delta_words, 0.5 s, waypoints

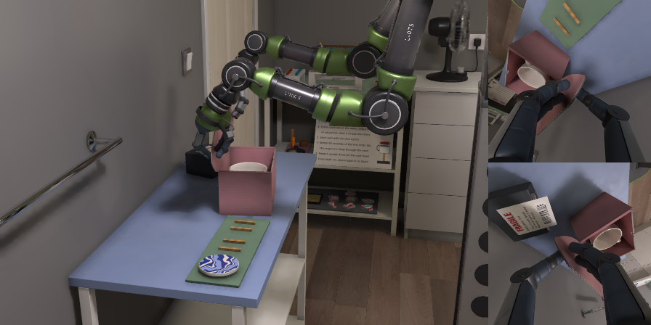R -45 486 1878, -13 89 -44, 78 -18 -60, 8, tips 0 -14 145, 12 7 147, -12 15 147. L -85 486 1490, -3 89 45, -89 18 -42, 9, tips 0 16 146, 12 -8 147, -12 -14 147. Base. Camera 702, -1 33 94, 100 2 0

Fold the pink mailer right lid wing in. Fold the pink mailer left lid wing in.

R right 37 near 12 tipnear 3 cw 22 tipright 3 close 8t500510497i500496497m500491497 L right 39 down 1 away 6 tipaway 2 ccw 22 tipright 3 close 9t500491497i500503498m500509497 B500500500
